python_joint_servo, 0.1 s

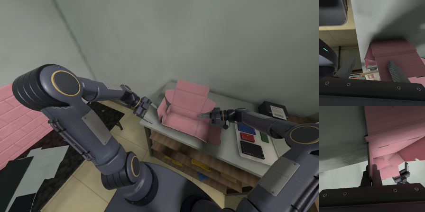R joints 8 54 7 78 44 66 68, 542 -23 50, -10 91 -41, -99 -3 17, 2. L joints 33 10 7 116 30 60 42, 378 230 98, 17 -70 -69, 98 3 21, 80. Torso joints 387. Base. Camera 43 34 619, 60 29 -75, 43 -90 0
right.servo_j([0.131, 0.936, 0.123, 1.369, 0.762, 1.157, 1.185])
right.gripper.move(0.002)
left.servo_j([0.571, 0.175, 0.114, 2.016, 0.526, 1.055, 0.736])
left.gripper.move(0.080)
torso.move(0.387)
base.move(0.000, 0.000, 0.000)

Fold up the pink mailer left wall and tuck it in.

right.servo_j([0.151, 0.895, 0.151, 1.450, 0.773, 1.066, 1.044])
right.gripper.move(0.000)
left.servo_j([0.435, 0.058, 0.183, 2.130, 0.428, 0.824, 0.877])
